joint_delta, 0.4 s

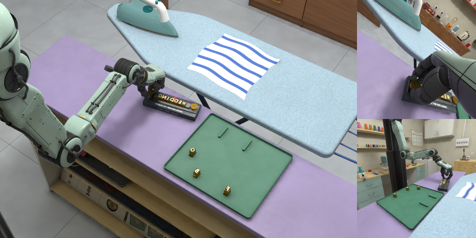R joints -30 9 90 -3 -60 7, 573 299 51, 3 3 -100, 91 42 4, 18, tips 15 36 148, 31 72 150, 8 74 150, -13 52 68. Torso joints 762. Camera 43 -875 1408, 31 57 -76, 87 -49 -1

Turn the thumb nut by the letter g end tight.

R500500500498498503508t501495500i500506500m499506500r500500502
